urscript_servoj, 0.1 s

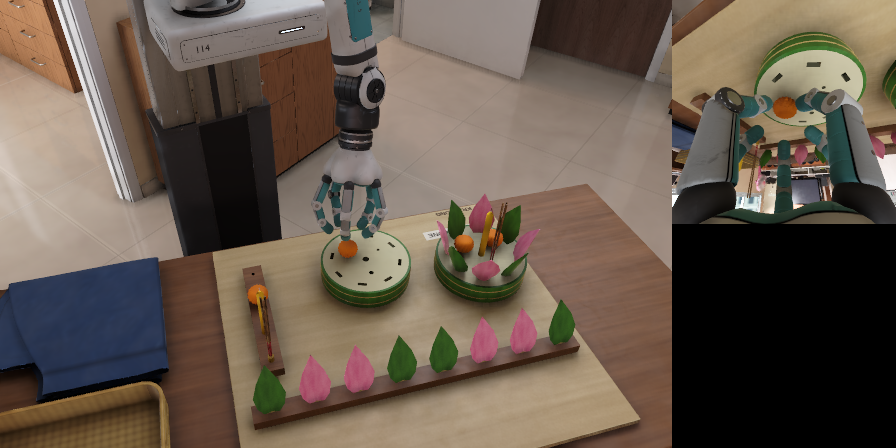R joints -21 42 125 -86 19 105, 504 84 115, 29 -23 -93, 96 3 29, 55, tips 0 -35 146, 34 -11 146, 21 29 146, -21 29 146, -33 -11 147. Torso joints 871. Base. Camera 1191 -288 818, -67 34 -67, 46 89 -1
servoj([-0.3657, 0.7328, 2.1801, -1.4997, 0.3293, 1.8304])
rq_move(166)
set_thumb([0.000, -0.035, 0.146])
set_index([0.034, -0.011, 0.146])
set_middle([0.021, 0.029, 0.146])
set_ring([-0.021, 0.029, 0.146])
set_little([-0.033, -0.011, 0.147])
set_torso([0.871])
set_base([0.000, 0.000, 0.0000])

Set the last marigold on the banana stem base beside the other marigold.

servoj([-0.3119, 0.6738, 2.2139, -1.3938, 0.3350, 1.7391])
rq_move(158)
set_thumb([0.000, -0.038, 0.146])
set_index([0.036, -0.011, 0.146])
set_middle([0.022, 0.030, 0.146])
set_ring([-0.022, 0.031, 0.146])
set_little([-0.036, -0.011, 0.146])
set_base([0.000, 0.000, -0.0001])
